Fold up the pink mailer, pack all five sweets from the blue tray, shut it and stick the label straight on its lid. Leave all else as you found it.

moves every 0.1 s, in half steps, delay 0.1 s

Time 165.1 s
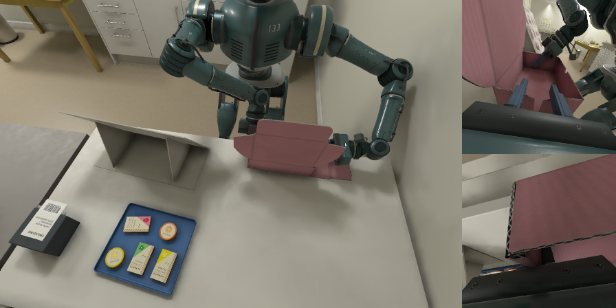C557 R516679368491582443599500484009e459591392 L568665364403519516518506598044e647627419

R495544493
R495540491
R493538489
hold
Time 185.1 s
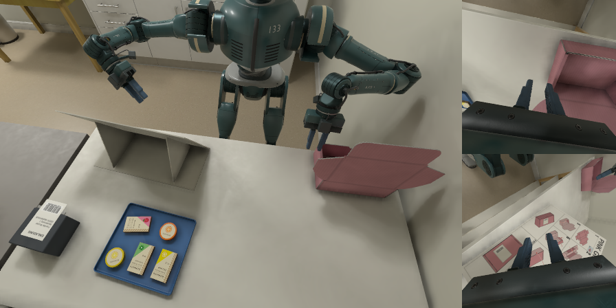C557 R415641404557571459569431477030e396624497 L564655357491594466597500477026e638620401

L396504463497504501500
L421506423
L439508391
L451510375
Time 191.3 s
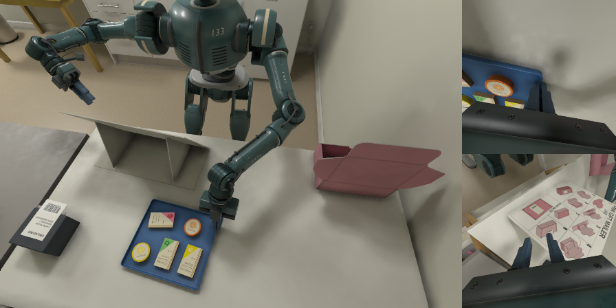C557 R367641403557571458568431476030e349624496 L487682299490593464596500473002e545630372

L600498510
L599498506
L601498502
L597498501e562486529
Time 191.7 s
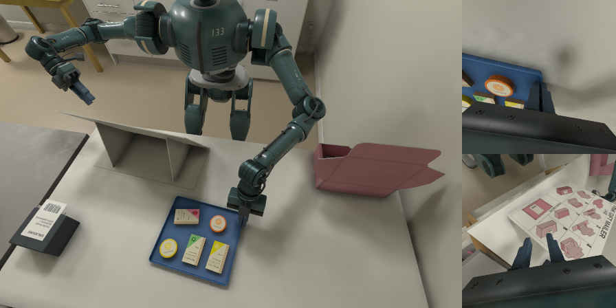C557 R367641402557571458568431476030e349624496 L508682301490593464596500472002e563630378

L578498501
L559498501
L529500501
hold
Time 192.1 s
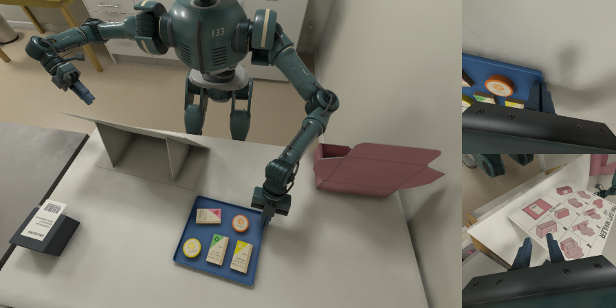C557 R367641403557571458568431476030e349624496 L525682301490593464596500473002e573628383

hold
L513498517
L528498537
L540500562
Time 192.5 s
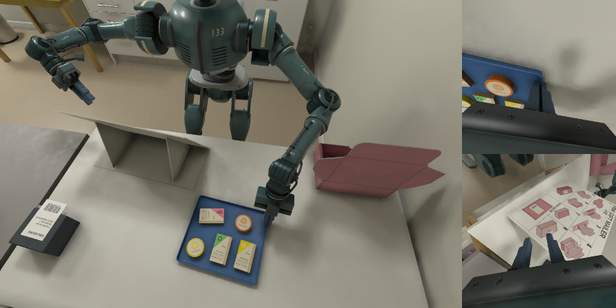C557 R367641402557571458568431476030e349624496 L527682302490593464596500473002e575628384

L543500580
L542498590
L537498597
L532500599
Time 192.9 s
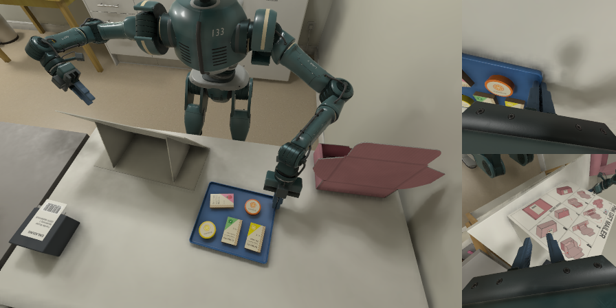C557 R367641402557571458568431476030e349624496 L536682318490593464596500473002e588626396

L530500599
L530500599498502499500
L530500594
L521500575
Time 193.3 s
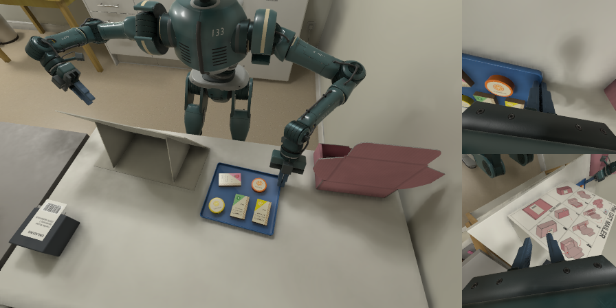C557 R367641402557571458568431476030e349624496 L542682338490593464596500473002e600620411

L515500549500500500519
L507500523
L503500509
hold
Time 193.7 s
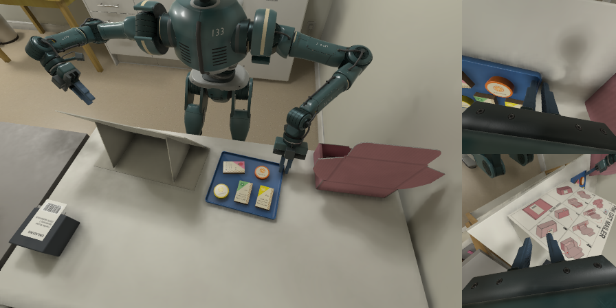C557 R367641403557571458569431476030e349624496 L546682350490593464596500473016e604614420

L500496500
L496474499503500499500
L490446499509498499540
L467420497527492494540
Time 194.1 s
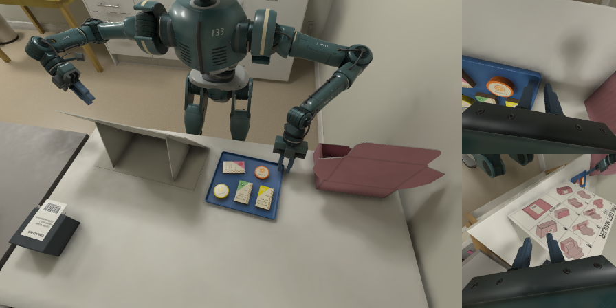C557 R367641403557571458569431476030e349624496 L545678350490593465596500473021e604613419

L444412498543488491540e448532396
L427436499548490489538e429530377
L429476499542492489500
L441518499528494492500
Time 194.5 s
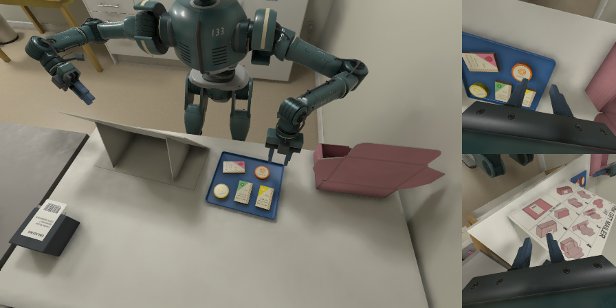C557 R367641402557571458569431476030e349624496 L536664349497599488598501479049e596618403

L458540499
L478534501
L491514501
hold
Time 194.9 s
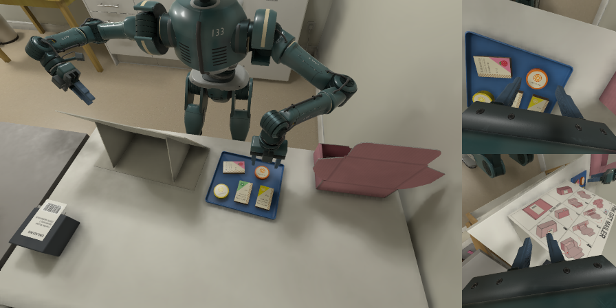C557 R367641403557571458569431476030e349624496 L527669349500600500598500482069e587623393

hold
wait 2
L502500501
L504500501
hold
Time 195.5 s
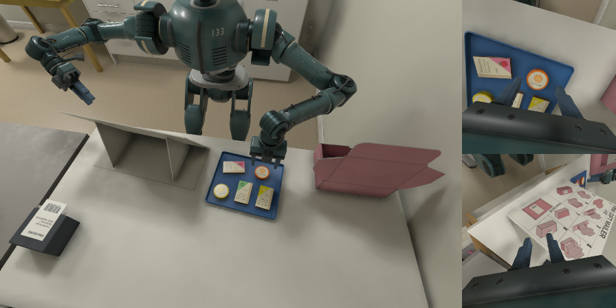C557 R367641403557571458569431476030e349624496 L526669349500600500598500482069e587623393

hold
hold
L498532493
L496562488
L497566491
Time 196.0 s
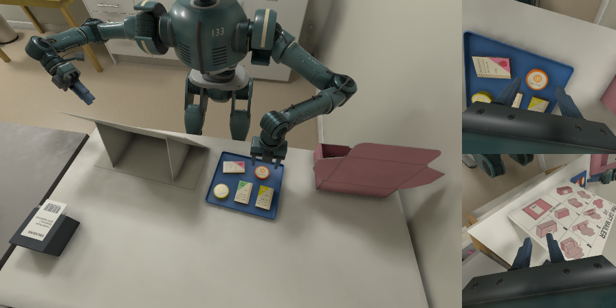C557 R367641403557571458569431476030e349624496 L527671349500600500598500482069e587623393

L499548496500500500460
L500526500500500500460
L498510499500500500460
L499500497500500500460
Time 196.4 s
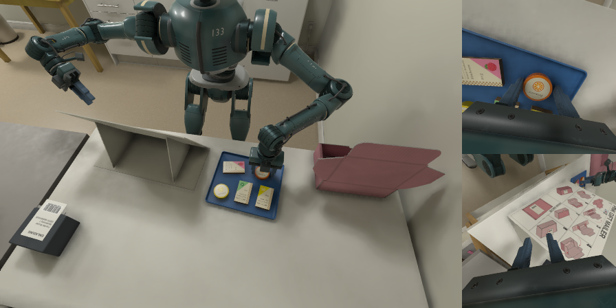C557 R367641403557571458569431476030e349624496 L526682348500600500598500482056e586627393

L500500500500500500490
L500500500500500500490
L500496500500500500490
L500476500
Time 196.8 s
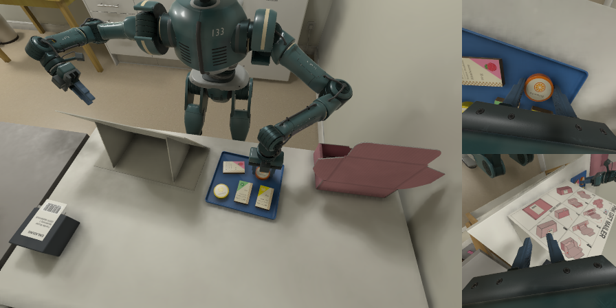C557 R367641403557571458569431476030e349624496 L526682348500600501598500482053e585627393

L502448501
L512414502
L527394507
L561406514500498500500
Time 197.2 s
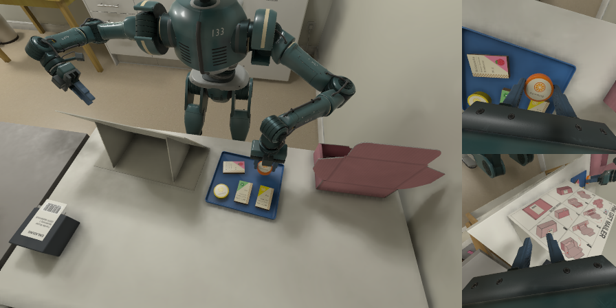C557 R367641402557571458569431476030e349624496 L528669348500600500598500482053e586624393

L590436520
L615468522500496500500
L626488519
L633500506
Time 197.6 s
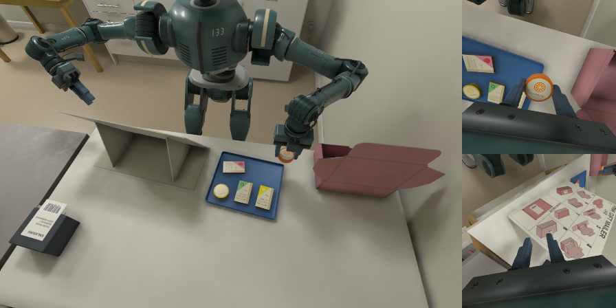C557 R367641403557571458568431476030e349624496 L547657352500600500599500484053e596616403

L633500492
L632502483
L633500479
L636502478
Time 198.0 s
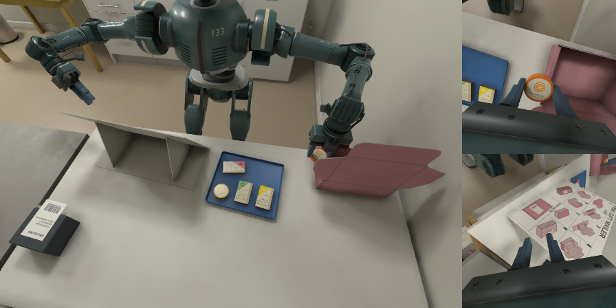C557 R367641403557571458568431476030e349624496 L575658350500600500599501484053e604610418

L634502477498498499500
L632504479
L627504479
L603512482
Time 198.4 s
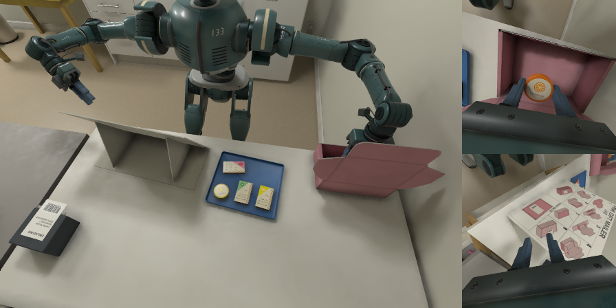C557 R367641403557571458568431476030e349624496 L603658346499600500599501485053e605609421

L577516486
L539512492
L514506496
hold
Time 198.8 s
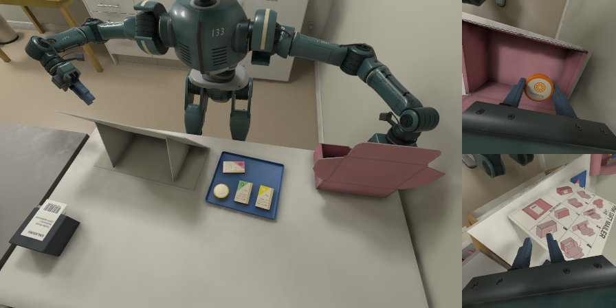C557 R367641402557571458569431476030e349624496 L617660344500600500599500485053e604611418

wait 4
L498500499
hold
hold
hold
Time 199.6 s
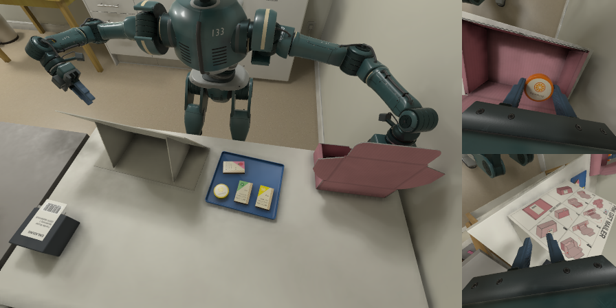C557 R367641403557571458569431476030e349624496 L616661344500600500599500485053e604611418

L500530500
L502562501
L502586501e501506498
L502588501
